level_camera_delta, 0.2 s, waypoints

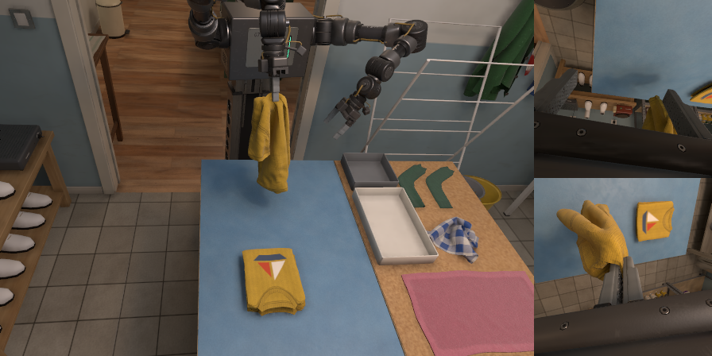R 89 595 993, 13 93 -35, 30 -38 -88, 3. L 356 845 1218, -52 84 -16, 16 -9 -98, 110. Base. Camera 1889, 8 68 73, 99 -11 0

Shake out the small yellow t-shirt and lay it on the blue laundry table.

R506480502498517495497 L505499504499501503500
